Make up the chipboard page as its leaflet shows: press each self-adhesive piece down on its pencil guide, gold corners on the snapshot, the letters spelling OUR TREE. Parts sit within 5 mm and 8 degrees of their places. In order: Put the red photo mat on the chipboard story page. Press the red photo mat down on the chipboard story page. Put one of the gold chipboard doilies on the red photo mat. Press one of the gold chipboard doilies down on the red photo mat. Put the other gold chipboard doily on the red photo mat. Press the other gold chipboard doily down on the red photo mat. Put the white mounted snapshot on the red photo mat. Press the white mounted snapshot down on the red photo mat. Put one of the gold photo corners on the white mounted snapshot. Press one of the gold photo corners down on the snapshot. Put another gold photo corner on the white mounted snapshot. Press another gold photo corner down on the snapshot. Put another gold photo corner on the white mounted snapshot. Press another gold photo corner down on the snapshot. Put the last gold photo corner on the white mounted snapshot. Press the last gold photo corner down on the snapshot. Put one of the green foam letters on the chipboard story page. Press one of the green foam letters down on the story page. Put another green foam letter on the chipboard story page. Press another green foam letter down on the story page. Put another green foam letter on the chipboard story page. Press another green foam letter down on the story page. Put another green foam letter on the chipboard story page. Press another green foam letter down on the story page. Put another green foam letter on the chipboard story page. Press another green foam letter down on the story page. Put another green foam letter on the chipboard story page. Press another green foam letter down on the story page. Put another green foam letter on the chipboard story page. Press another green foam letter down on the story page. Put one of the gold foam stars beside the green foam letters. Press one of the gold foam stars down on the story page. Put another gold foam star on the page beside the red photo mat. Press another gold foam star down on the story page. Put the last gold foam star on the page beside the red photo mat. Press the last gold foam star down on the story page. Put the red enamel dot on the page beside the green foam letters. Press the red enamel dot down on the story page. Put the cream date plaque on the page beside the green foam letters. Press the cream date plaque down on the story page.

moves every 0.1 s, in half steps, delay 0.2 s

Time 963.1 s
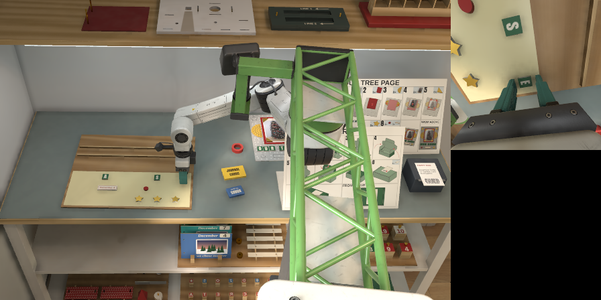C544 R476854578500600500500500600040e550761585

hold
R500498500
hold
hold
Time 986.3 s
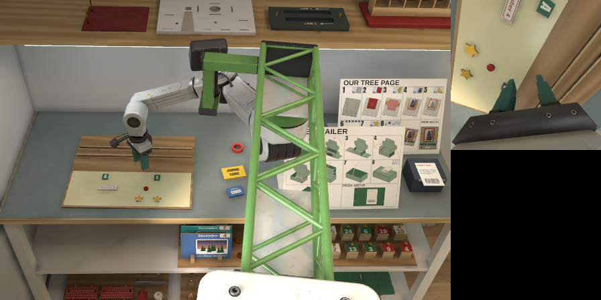C544 R435844577500600501428500569043e509751585

R511516402499452498500
R508528441500472500500
R505524475
hold
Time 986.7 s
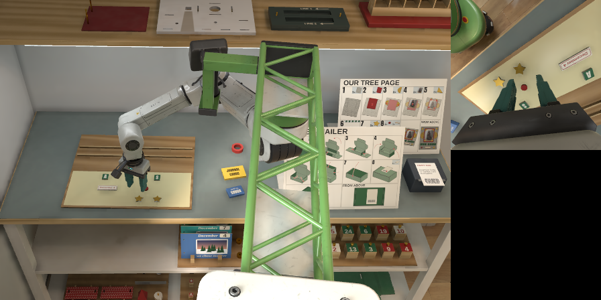C544 R436846553500600500406500533043e504752582

R500500500
hold
hold
R501514502
R501530502
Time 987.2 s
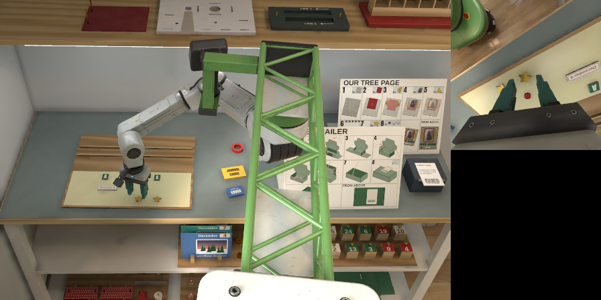C544 R436848551500600500405500531043e504753582

R501532502
R500524500
R500514500
hold
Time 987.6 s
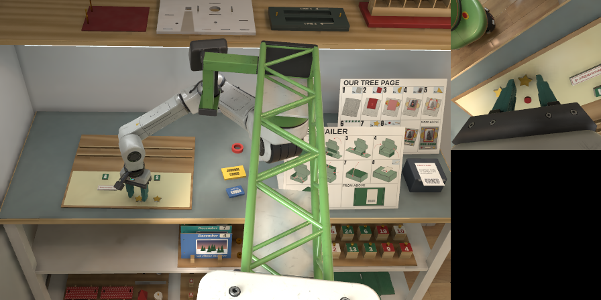C544 R437853552500600500405500531043e503756581

hold
R500498500500500500480
hold
hold
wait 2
